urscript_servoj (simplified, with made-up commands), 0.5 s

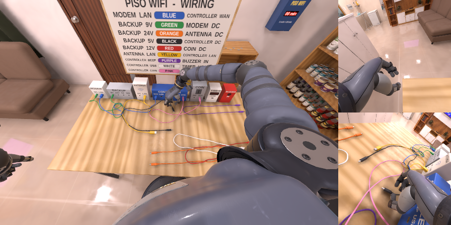R joints 79 47 -107 71 -52 57 111, 536 -265 37, -18 -7 -98, 20 98 -10, 11, tips 18 28 107, 18 65 108, 6 44 74, -10 40 66, -21 39 60. L joints 91 80 -107 130 -139 93 -35, 444 419 175, 35 -4 -93, -11 -99 0, 22, tips 14 -28 124, 23 -65 125, 7 -66 125, -10 -40 66, -22 -39 59. Torso joints 723. Base. Head -26 54. Camera 115 -32 625, 52 -25 -81, -44 -90 0
right: servoj([1.3780, 0.8219, -1.8665, 1.2324, -0.9160, 0.9910, 1.9358])
right: rq_move(226)
right: set_thumb([0.018, 0.028, 0.107])
right: set_index([0.018, 0.065, 0.108])
right: set_middle([0.006, 0.044, 0.074])
right: set_ring([-0.010, 0.040, 0.066])
right: set_little([-0.021, 0.039, 0.060])
left: servoj([1.5888, 1.4049, -1.8613, 2.2755, -2.4278, 1.6306, -0.6185])
left: rq_move(195)
left: set_thumb([0.014, -0.028, 0.124])
left: set_index([0.023, -0.065, 0.125])
left: set_middle([0.007, -0.066, 0.125])
left: set_ring([-0.010, -0.040, 0.066])
left: set_little([-0.022, -0.039, 0.059])
set_torso([0.723])
set_base([0.000, 0.000, 0.0000])
set_head([-0.4519, 0.9480])

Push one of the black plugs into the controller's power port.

right: servoj([1.3524, 0.8199, -1.8678, 1.2285, -0.9164, 0.9658, 1.9295])
right: rq_move(225)
right: set_ring([-0.009, 0.040, 0.066])
right: set_little([-0.021, 0.039, 0.059])
left: set_thumb([0.015, -0.028, 0.124])
left: set_little([-0.021, -0.039, 0.058])
